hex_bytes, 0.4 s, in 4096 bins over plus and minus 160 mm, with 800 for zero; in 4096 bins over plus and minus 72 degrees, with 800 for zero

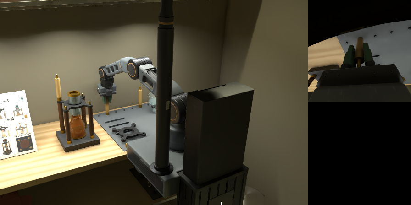R -264 781 1755, -8 98 16, 90 0 44, 22. Base. Camera 880, 1 41 91, 100 -2 0

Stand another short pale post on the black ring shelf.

82180275B800800800FED800800800
